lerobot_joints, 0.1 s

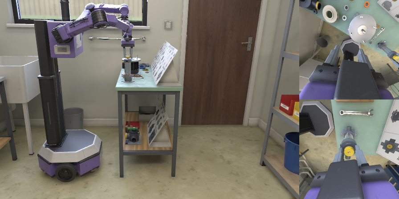R joints 114 22 68 93 -40 -93 -7, 499 -47 979, 0 0 -100, 99 15 0, 38. L joints 158 48 34 102 95 105 -164, 470 300 1117, 0 0 -100, 31 -95 0, 60. Torso joints 731. Base. Camera 511 -1913 1248, 8 95 -32, 100 -8 2
{"right_j1.pos": 113.8, "right_j2.pos": 22.3, "right_j3.pos": 68.2, "right_j4.pos": 92.6, "right_j5.pos": -40.2, "right_j6.pos": -92.7, "right_j7.pos": -7.4, "right_grip.pos": 41, "left_j1.pos": 157.5, "left_j2.pos": 48.4, "left_j3.pos": 34.0, "left_j4.pos": 101.6, "left_j5.pos": 94.8, "left_j6.pos": 105.3, "left_j7.pos": -164.2, "left_grip.pos": 64, "t1.pos": 730.6, "forward.pos": 0.0, "left.pos": 0.0, "turn_left.pos": 0.0}

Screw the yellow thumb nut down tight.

{"right_j1.pos": 108.5, "right_j2.pos": 24.2, "right_j3.pos": 74.8, "right_j4.pos": 93.1, "right_j5.pos": -43.7, "right_j6.pos": -98.2, "right_j7.pos": -35.9, "right_grip.pos": 41, "left_j1.pos": 157.6, "left_j2.pos": 48.3, "left_j3.pos": 34.0, "left_j4.pos": 101.4, "left_j5.pos": 94.8, "left_j6.pos": 105.4, "left_j7.pos": -164.4, "left_grip.pos": 64, "t1.pos": 729.7, "forward.pos": -0.1, "left.pos": 0.0, "turn_left.pos": 0.0}
